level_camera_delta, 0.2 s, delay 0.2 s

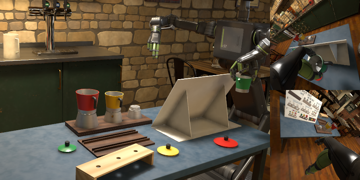R 147 315 2043, 0 100 0, -13 0 -99, 96, tips 15 -11 123, 23 105 124, 6 105 125, -10 40 66, -22 39 59. L 502 304 1454, 1 100 0, 94 -1 -33, 59, tips 16 -9 125, 24 -83 125, 6 -84 125, -10 -41 56, -22 -41 52. Base. Camera 567, 2 26 97, 100 -6 0

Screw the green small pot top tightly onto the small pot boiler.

R500500500t499500500i500500500m500500500r500500499l500500499 L466414548500501500485t501470495i498515498m500517497r499498499l500499499 B500500500
